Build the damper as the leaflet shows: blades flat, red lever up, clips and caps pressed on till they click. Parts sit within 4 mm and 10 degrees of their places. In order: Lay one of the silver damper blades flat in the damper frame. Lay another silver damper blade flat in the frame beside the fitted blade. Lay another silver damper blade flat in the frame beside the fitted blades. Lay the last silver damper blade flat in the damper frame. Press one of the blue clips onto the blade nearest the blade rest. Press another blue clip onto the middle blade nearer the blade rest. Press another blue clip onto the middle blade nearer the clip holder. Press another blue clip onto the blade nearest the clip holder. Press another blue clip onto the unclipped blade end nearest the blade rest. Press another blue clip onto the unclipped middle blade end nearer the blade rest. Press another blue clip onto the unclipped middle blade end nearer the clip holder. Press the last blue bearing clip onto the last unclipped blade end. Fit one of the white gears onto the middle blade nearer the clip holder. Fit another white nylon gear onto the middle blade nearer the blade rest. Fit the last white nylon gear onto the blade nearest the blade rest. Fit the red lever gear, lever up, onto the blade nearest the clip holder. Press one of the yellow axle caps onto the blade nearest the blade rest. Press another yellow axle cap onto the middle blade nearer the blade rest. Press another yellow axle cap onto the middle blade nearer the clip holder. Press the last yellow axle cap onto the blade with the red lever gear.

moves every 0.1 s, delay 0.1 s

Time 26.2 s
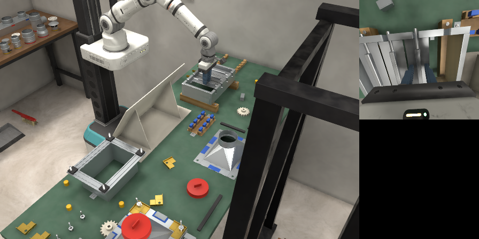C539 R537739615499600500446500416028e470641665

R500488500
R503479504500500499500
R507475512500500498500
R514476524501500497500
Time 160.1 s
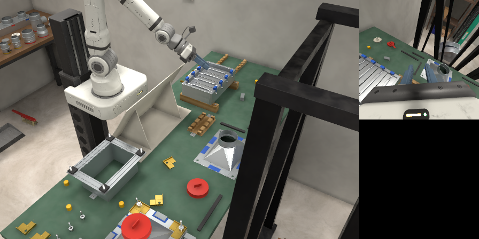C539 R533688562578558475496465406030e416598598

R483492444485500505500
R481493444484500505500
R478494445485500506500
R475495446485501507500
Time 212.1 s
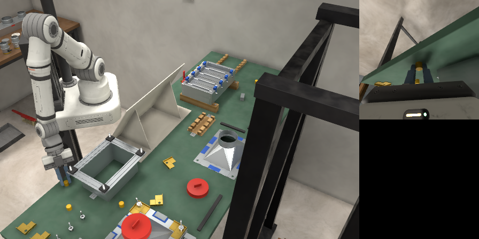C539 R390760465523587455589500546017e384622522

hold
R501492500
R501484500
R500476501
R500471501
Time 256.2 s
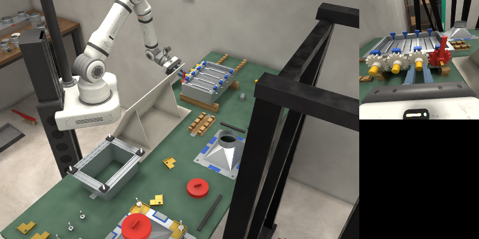C539 R512741630579535449446499416018e449631641

R498500502
R497500502
hold
hold
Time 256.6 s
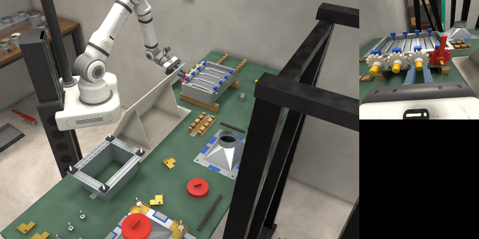C539 R512741631579534449446500416018e449632641

R498499501500500500510
R498499501500500500508
hold
hold
R500500500
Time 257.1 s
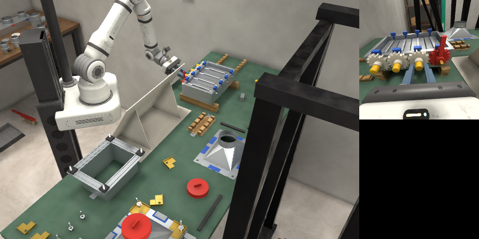C539 R511741631579534449446500416026e448632641

hold
R497499502
R490496506
R483492512501500499508
R477490519503500499500
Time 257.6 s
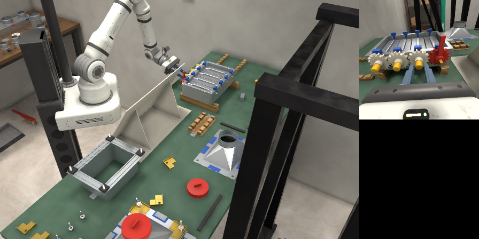C539 R509740633579534449446500416026e445630642

R478490523507500499500
R484493524511501499500
R493497523515501498500
R502500522517501497500
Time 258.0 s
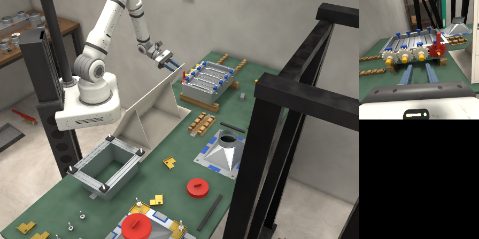C539 R501737642579539453446511417034e437626643

R507501520518501498500
R511501518519501498500
R514502516519502498500
R515503515519502499500
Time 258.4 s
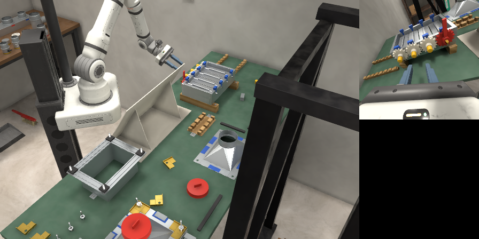C539 R504737651580548464445535424034e436624640

R517503515519501499500
R518502514519502499500
R520501514518502499500
R521501515518502500500
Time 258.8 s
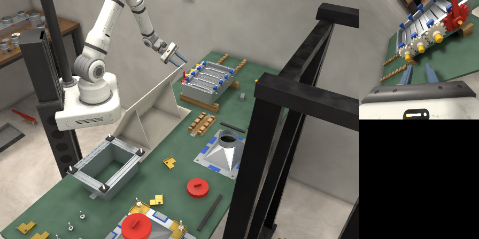C539 R511738657579556476443555439034e439623637

R521501514519502500500
R522500514519502500500
R522500513518502501500
R523499513518502501500
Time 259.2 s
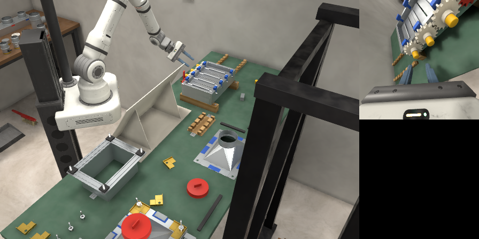C539 R519739663579561487441567456034e442623635

R524499513519502502500
R524499512519503502500
R524498511518503503500
R524498510518503504500
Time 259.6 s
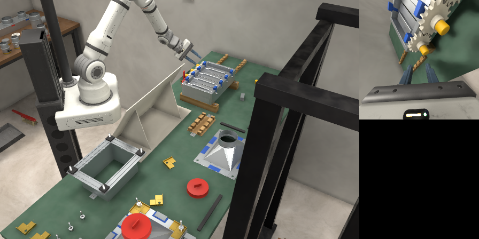C539 R529739669576565501437575478034e447624631

R525498508518504504500
R526498507517505505500
R526498506517505505500
R526497504517505506500
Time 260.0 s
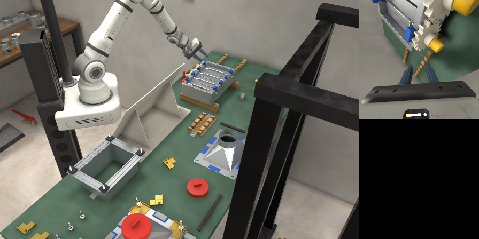C539 R540738673572568514431573502034e453625628

R527497501516506507500
R528498500516506507500
R529499498516507507500
R530499494515508508500
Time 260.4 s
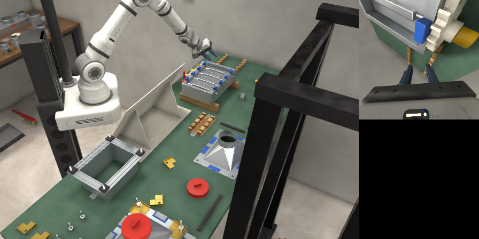C539 R553737674566571526425560527034e461630623

R531499492514509509500
R532499490513509509500
R533500487513510508500
R535500484512511509500
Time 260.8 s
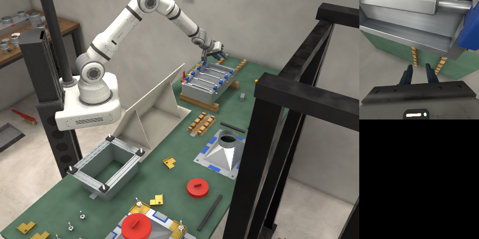C539 R565737671561573532423544546034e467634620

R536500482511512509500
R537501479510513509500
R538503477510514508500
R540504475510514507500
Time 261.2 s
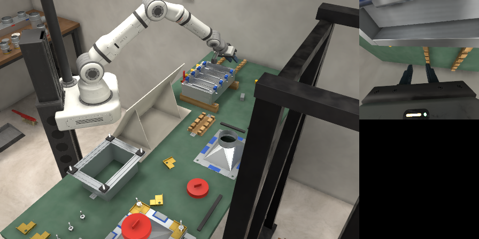C539 R581738664556576534428525565034e476642615

R541506473509515506500
R543508472509515506500
R542512474508514504500
R537518477507512503500
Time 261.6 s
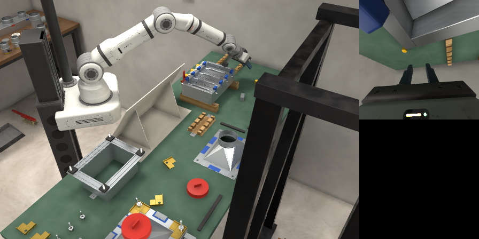C539 R601741651555577532444506583034e488660609

R526519484505509501500
R514518492502505500500
R505514498
R501510500
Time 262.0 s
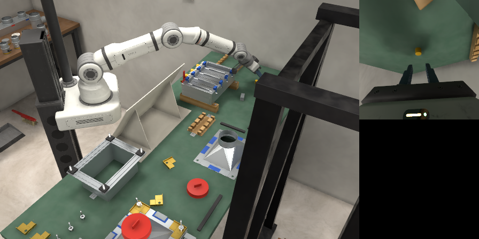C539 R611748645556577530454500589034e493671607

R499506500
hold
hold
hold
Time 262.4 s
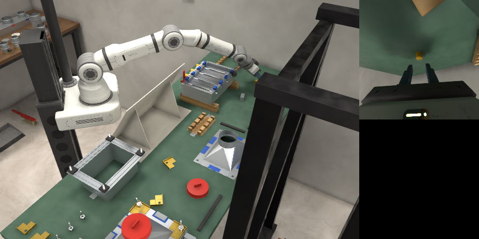C539 R611751645557577530454500589034e493673607

hold
hold
R499507500
R499515500
R499519501
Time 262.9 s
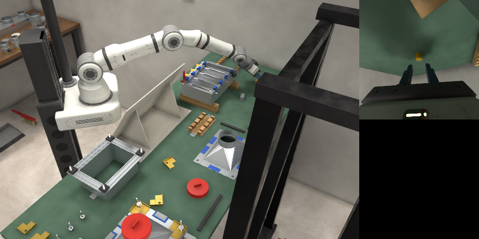C539 R611755645557577530454500589034e494674608

R499516501
R498509500
R499503500
hold
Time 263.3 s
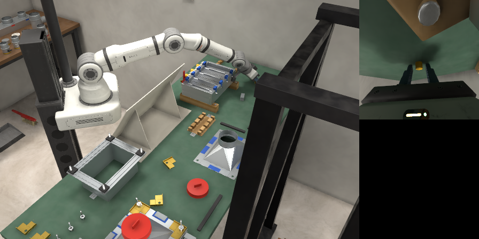C539 R610759646557577530454500589034e494677608

R500499500500500500466
R500499500
hold
hold
hold
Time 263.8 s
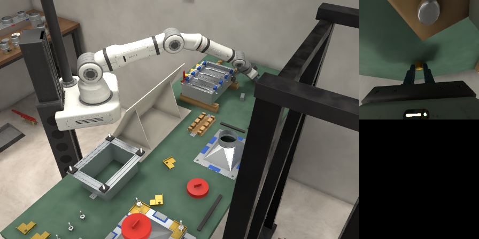C539 R610759646557577530454500589018e494677608

hold
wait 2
R500491500
R499481500
R494467500498499500500
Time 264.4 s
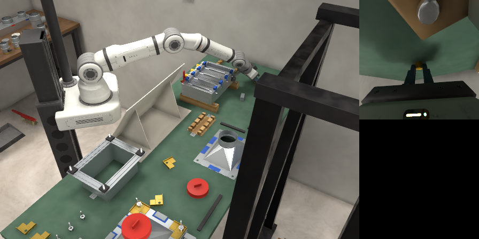C539 R611758646557577530454500589018e494676608

R487459501496497500500
R477456503491494499500
R467461503487491499500
R462468504486489500500
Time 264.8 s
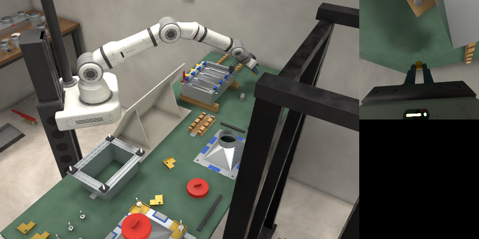C539 R603740646556578526448509585018e486655609

R460475504485488501500
R460482504485488501500
R460486504485488501500
R460489503485488502500
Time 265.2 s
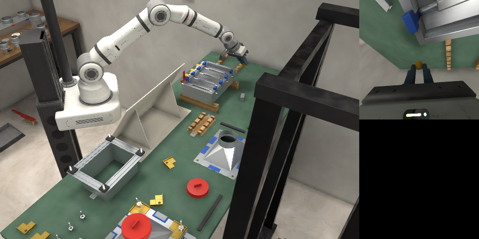C539 R586730648553583518435526571018e475638611

R460491503485488502500
R460492504485488502500
R460493504485488503500
R460495504486487503500
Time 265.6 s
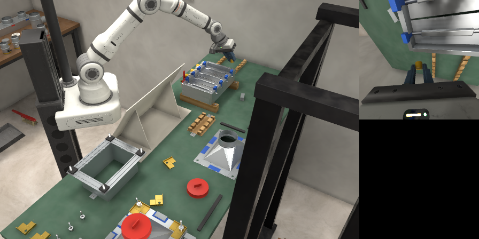C539 R571726649549586510424537553018e467630612

R460496504486487503500
R460496503486487503500
R461497502486487503500
R462498501487487503500
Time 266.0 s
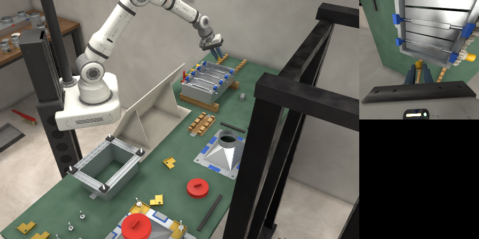C539 R552724650545589499414544525018e455621614

R462499500487487503500
R463499500487487503500
R463500500486487503500
R464502498486487503500
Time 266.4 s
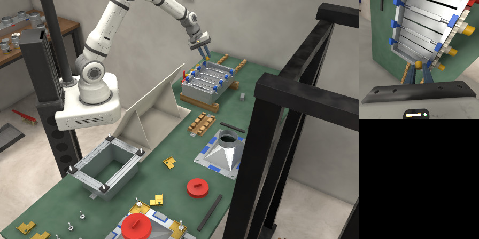C539 R536724649543590490410543499018e446615615

R465503497487487502500
R466505496487487502500
R466506495487487502500
R467508494486487502500
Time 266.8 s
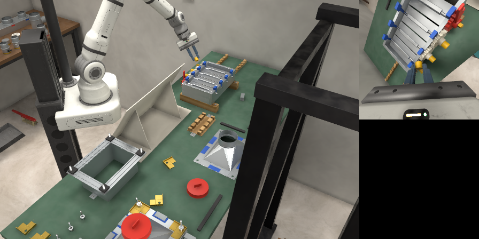C539 R520725648544588480412538473018e439612616

R469508492486487501500
R470510490486487500500
R472513489486487500500
R473515488486487500500
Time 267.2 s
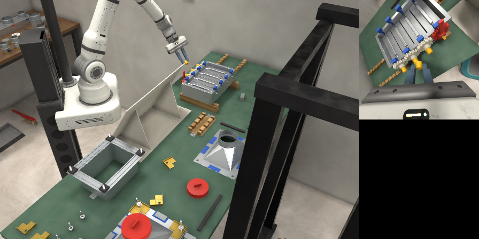C539 R509729644548584473418531451018e435611618

R475516486486487499500
R477517484486488498500
R478517483486489499500
R480517483485489499500
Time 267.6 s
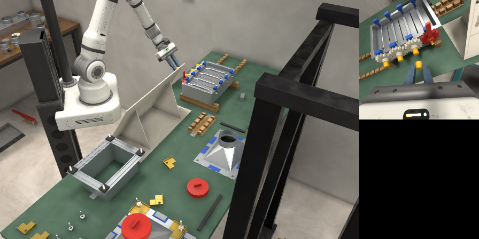C539 R497736637557575465432519429018e433612623

R484516481485489499500
R491515480487491500500
R499512480489493500500
R506507482493496500500
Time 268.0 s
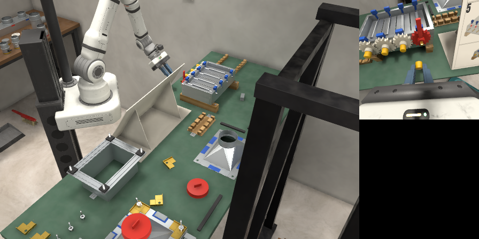C539 R492743629563566460444503417018e436617629

R510503486
R510500491499500500500
R508500495
R504500498
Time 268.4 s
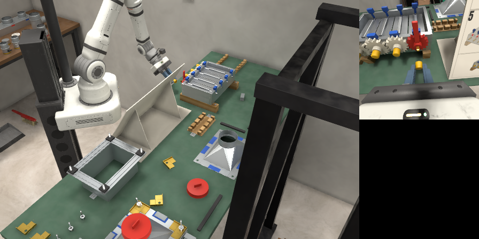C539 R496744624564564458446499416018e440618628

hold
hold
hold
hold
R503494497
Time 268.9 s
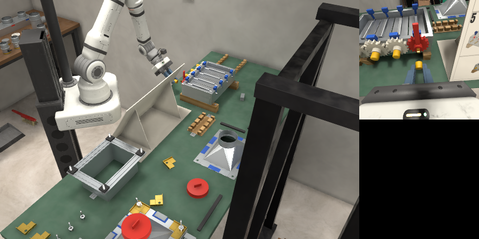C539 R496744623564564458446499416018e440618628

R505489495500499499500
R506490494
R507494495
R508497495
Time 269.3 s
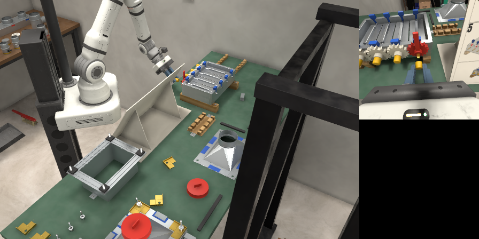C539 R498741621565564459446500416018e439616625

R508499495
R508500494
R510500493
R511499492
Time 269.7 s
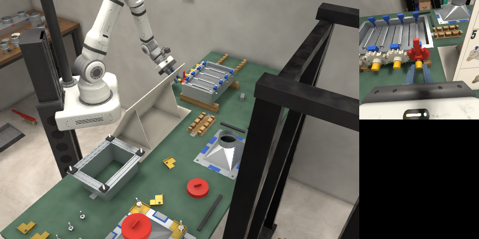C539 R503741619565564459446500416018e441616622

R510499493
R509500494
hold
hold
R505500496
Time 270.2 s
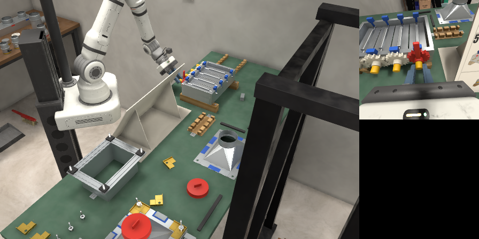C539 R503740618564565459446500416018e442615621

R502500498
R499500500
R497500502
hold
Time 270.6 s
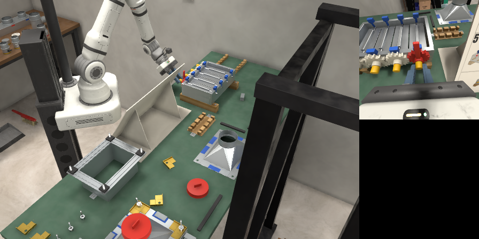C539 R503741618565564459446500416018e441615622

hold
R498499501
hold
R498499501500500500510
R498499501500500500508
hold
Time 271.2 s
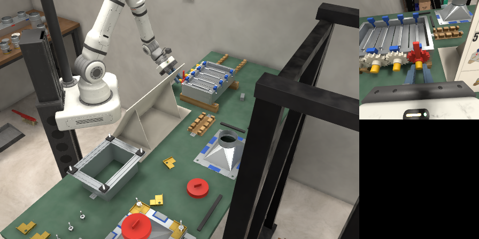C539 R503741619565564459446500416018e441616622

hold
R499499501
R496496503
R492491505500500500540
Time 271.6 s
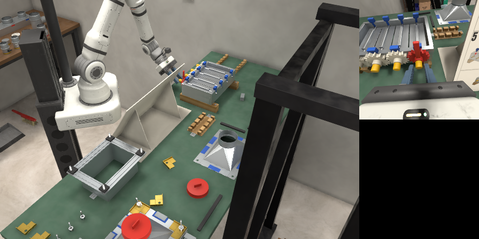C539 R502740619565564459446500416028e441615622

R488483508500500500540
R485475510500500500540
R487465509500501500540
R489458507500501500540
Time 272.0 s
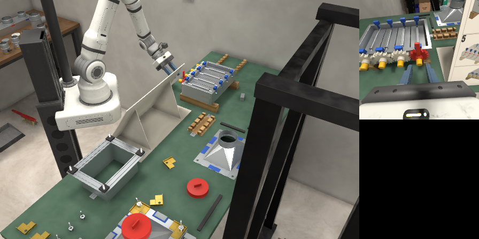C539 R497732623565564458446500416043e430609617

R491460506500500500540
R492466505500499500540
R493476504500500500540
R495485502500500500535
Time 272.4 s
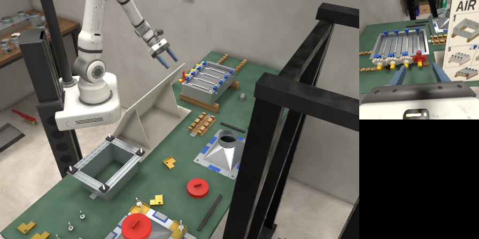C539 R493716625565564459447500416079e418603607

R498493502
hold
hold
hold
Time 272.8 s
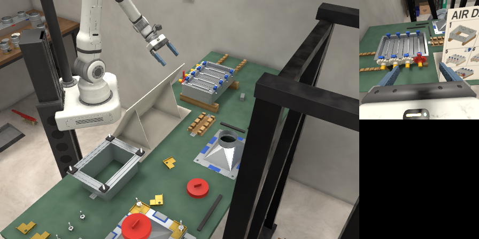C539 R492713626565564459446500416110e417602606

hold
hold
hold
hold
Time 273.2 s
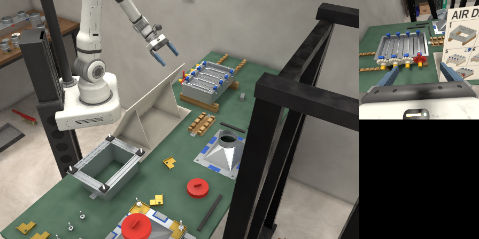C539 R492713626565564459446500416110e417602606

hold
hold
hold
hold
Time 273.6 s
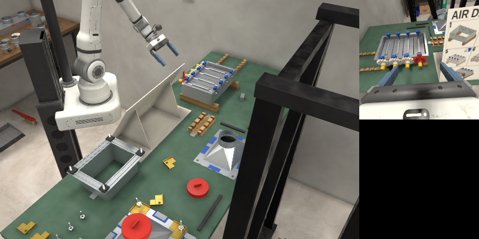C539 R492713626565564459446500416110e417602606

done
